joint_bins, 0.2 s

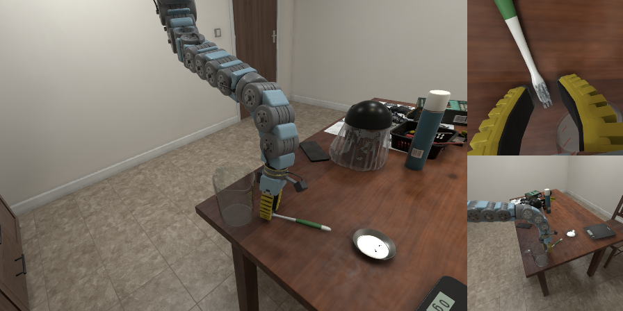R joints 23 25 -7 0 -13 -26 -24, 771 -198 11, -2 -16 -99, 30 -94 15, 31. Torso joints 246. Camera 1120 -602 522, -67 55 -50, 67 74 -8

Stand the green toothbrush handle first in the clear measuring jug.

127 128 128 128 128 128 128 16 128
